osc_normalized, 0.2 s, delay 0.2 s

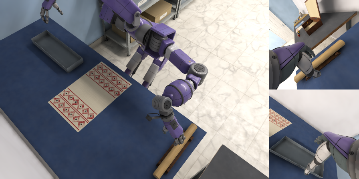R 392 -430 282, 0 0 -100, 100 0 0, 96, tips 15 -12 123, 21 106 124, 4 106 125, -13 107 122. L 466 588 124, -1 -1 -100, -9 -100 1, 60, tips 15 -9 124, 21 -84 126, 4 -85 125, -12 -85 122. Base. Camera 852 701 1107, -41 -38 -83, -68 73 0

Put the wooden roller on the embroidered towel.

[0.000, 0.000, 0.000, 0.000, 0.000, 0.000, -1.00, 0.000, 0.000, 0.000, 0.000, 0.000, 0.000, 0.000, 0.000, 0.000, 0.000, 0.000, 0.000, 0.001, 0.087, -0.100, -0.002, -0.006, 0.059, -0.25, 0.000, 0.000, 0.000, 0.000, 0.000, 0.000, 0.000, 0.000, 0.000, 0.000, 0.000, 0.000, 0.000, 0.000, 0.000]
